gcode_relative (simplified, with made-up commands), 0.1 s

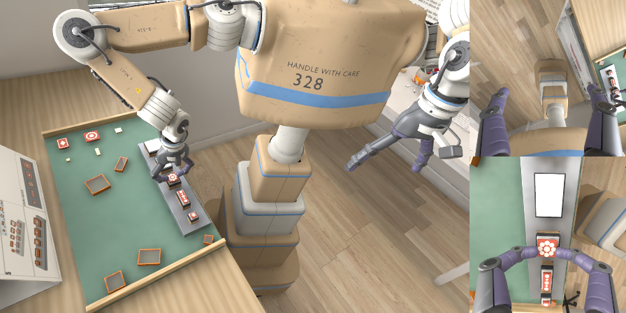R 135 -392 59, 1 -1 -100, -42 91 -1, 24, tips 0 -22 130, 0 18 130. L 345 36 386, 0 0 -100, 0 -100 0, 126, tips 0 75 146, 0 -74 147. Base. Camera 670 -359 767, -66 17 -74, 10 98 15

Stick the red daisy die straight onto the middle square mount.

T1 G91 G1 X-0.1 Y-0.1 Z-0.8 A0.0 B0.0 C0.0 S9.4
